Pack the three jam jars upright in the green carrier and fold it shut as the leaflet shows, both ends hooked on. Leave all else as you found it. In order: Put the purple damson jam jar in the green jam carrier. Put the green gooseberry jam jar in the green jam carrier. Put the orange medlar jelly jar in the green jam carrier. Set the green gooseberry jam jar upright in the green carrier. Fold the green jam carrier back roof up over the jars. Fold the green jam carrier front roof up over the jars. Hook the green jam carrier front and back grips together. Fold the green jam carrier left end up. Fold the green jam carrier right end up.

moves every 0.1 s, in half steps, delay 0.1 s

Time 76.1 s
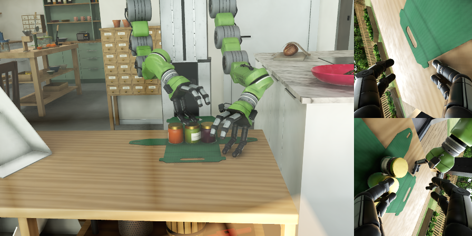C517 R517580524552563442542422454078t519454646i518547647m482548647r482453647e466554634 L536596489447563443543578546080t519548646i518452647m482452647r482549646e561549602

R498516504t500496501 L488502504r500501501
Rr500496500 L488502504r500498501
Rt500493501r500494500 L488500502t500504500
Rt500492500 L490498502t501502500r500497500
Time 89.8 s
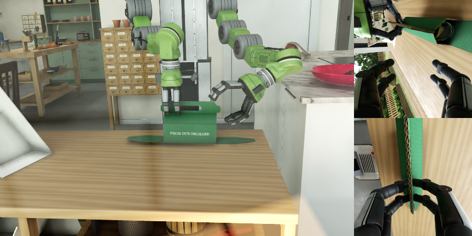C517 R497581530500600500490500401000t519491640i518505639m482506639r482491640e476521605 L536573507416553488552585508080t519548647i518452647m482452647r482548647e572532591

Rt500500501i500498500m500496500r500508498
Rt500495502i500504502m500502502r500501500
Rt500492503i500508503m500506503r500497501
Rt500493502i500508503m500507502r500496501
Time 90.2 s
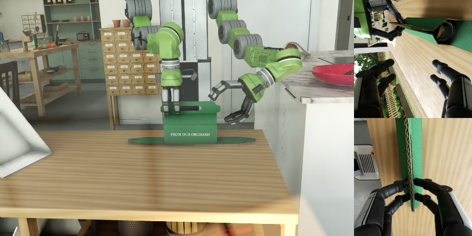C517 R497580530500600500490500401008t518486643i518510642m482511643r482488644e476521605 L536573507416553488552585508080t519548647i518452647m482452647r482548647e572532591

Rt500494501i500508502m500506501r500496500
Rt500495501i500508502m500506501r500495501
Rt500497502i500507503m500507503r500494503
Ri500504502m500506503r500494503
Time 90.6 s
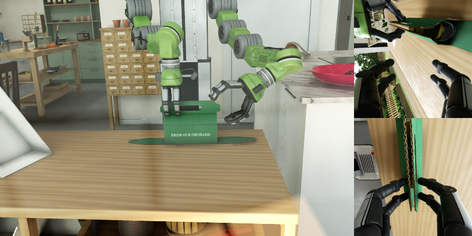C517 R497580530500600500490500401024t518479645i518519645m482518645r482481645e476521605 L536573507416553488552585508080t519548647i518452647m482452647r482548647e572532591

R498500504m500505502r500496502
Rr500499500
Rm500501500r500501500
Rm500495500r500506500e500490496 L500498504e502478496
Rm500494500 L509498504e506476496
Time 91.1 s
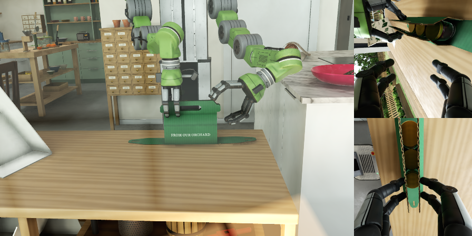C517 R497580530500600500490500400029t519477647i518522647m482524647r482477647e476521605 L536573507416553488552585508080t519548647i518452647m482452647r482548647e572532591

Rm500493499r500506499 L522502505501496498500
Rt500509497i500488496m500487495r500513495 L536510508499490497500
R498500504t500521492i500472488m500472487r500528486 L544514509498486495500
Rt500530485i500459477m500461476r500540475 L551524517498478495500
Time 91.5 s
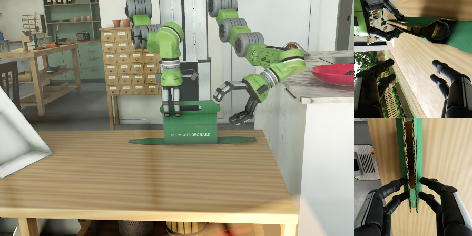C517 R497580530500600500490500401025t519479646i518520646m482518647r482482647e476520605 L541574508417554485553584509080t519548647i518452647m482452647r482548647e574532592

Rt500525486i500465478m500463476r500537475 L556530521499472493500
Rt500518490i500474484m500471481r500531479 L556536526499470491500
Rt500517490r500531479 L555536525498468490500
L552540526497466492500
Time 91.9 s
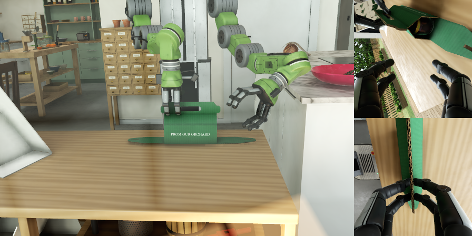C517 R497581530500600500490500400000t519492642i518506641m482507642r482492643e476520605 L554581511424558470555582519080t519548647i518452647m482452647r482548647e576544603

L548538524497468492500
L541534521499472493500
R498496504 L534526516499476493500
R498502504 L525518513498484495500
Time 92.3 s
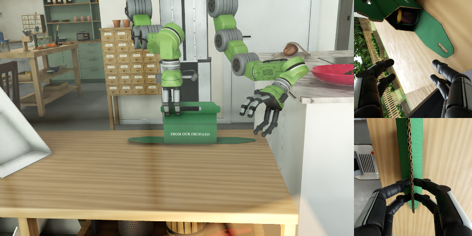C517 R497581530500600500490500401000t519492642i518506642m482507642r482492643e476520605 L565589515437561452554579530080t519548647i518452647m482452647r482548647e574554616

R498506504 L514510508499490497500
R498510506 L507502505
R500514506m500474483 L500500504
R500522506
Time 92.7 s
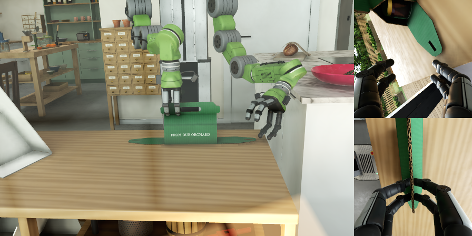C517 R497582530500600500490500401000t518492642i518506641m482507642r482492643e476521605 L569592516443562447553578534080t519548647i518452647m482452647r482548647e574557620

R500528506
R500536506i500474483m500472482
R500542506
R499544508i500475484m500473483r500530481
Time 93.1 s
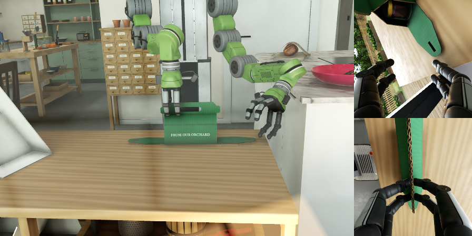C517 R497582530500600498490498401000t518492642i518506641m482507642r482492642e476521605 L569592517443562447553578534080t519548647i518452647m482452647r482548647e574557620

Rt500513492i500480488m500478487r500525485
Rt500509495i500485492m500483491r500520489
Rt500505498i500491496m500489495r500515494
Rt500501499i500497499m500495498r500509497
